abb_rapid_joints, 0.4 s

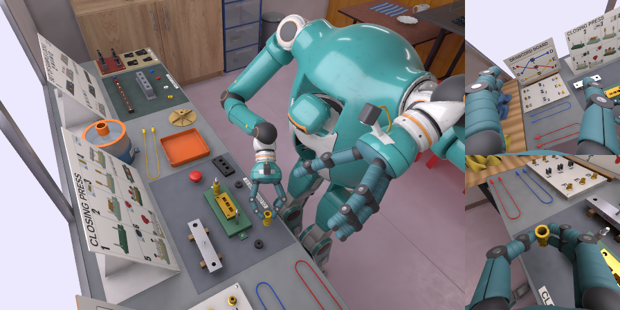R joints 40 27 -60 124 19 -56 118, 352 116 73, 42 73 -54, 87 -50 -1, 15, tips 0 -17 145, 12 15 146, -12 15 146. L joints 30 88 25 136 -102 81 -66, 424 314 437, 86 -13 -50, -32 -89 -33, 126, tips 0 75 145, 12 -74 147, -12 -74 147. Torso joints 480. Base. Camera 672 495 809, -34 -61 -71, -87 49 -1
T_ROB_R: MoveAbsJ [40.1,27.1,-59.7,123.5,18.6,-56.0,117.9], vmax, fine, tool0;
T_ROB_R: g_MoveTo 14.6;
T_ROB_R: Set_thumb [0.0,-16.7,144.7];
T_ROB_R: Set_index [11.5,15.3,146.3];
T_ROB_R: Set_middle [-11.5,14.9,146.0];
T_ROB_L: MoveAbsJ [30.4,87.6,24.6,135.6,-102.3,80.5,-66.2], vmax, fine, tool0;
T_ROB_L: g_MoveTo 126.1;
T_ROB_L: Set_thumb [0.0,75.1,145.4];
T_ROB_L: Set_index [11.5,-74.1,146.5];
T_ROB_L: Set_middle [-11.5,-74.1,146.5];
Set_torso [479.8];
Set_base [0.0,0.0,0.0];

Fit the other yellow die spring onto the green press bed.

T_ROB_R: MoveAbsJ [53.0,36.3,-53.6,121.9,43.6,-56.1,110.3], vmax, fine, tool0;
T_ROB_R: g_MoveTo 0.0;
T_ROB_R: Set_thumb [0.0,-3.7,139.5];
T_ROB_R: Set_index [11.5,5.3,142.4];
T_ROB_R: Set_middle [-11.5,6.6,142.8];
